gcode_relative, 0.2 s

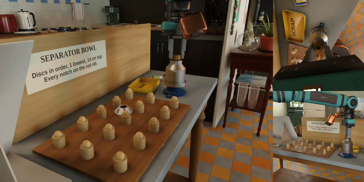R 365 -554 151, 0 0 -100, -96 -29 0, 32. Camera 334 259 306, 21 -91 -35, -98 -22 -1

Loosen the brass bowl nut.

G91 G1 X0.0 Y0.0 Z0.0 A0.0 B0.0 C0.0 S0.7
